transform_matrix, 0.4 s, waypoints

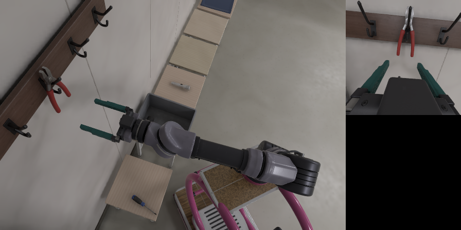R 512 573 1603, 68 73 -3, 73 -68 0, 80. Camera 125 545 2287, 38 -25 -89, -42 -91 8
matrix: 0.015 0.732 0.681 0.512 0.022 -0.681 0.732 0.573 1.000 0.003 -0.026 1.603; gripper: 0.080

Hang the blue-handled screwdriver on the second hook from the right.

matrix: 0.226 0.785 0.576 0.491 0.414 -0.613 0.673 0.563 0.882 0.086 -0.463 1.447
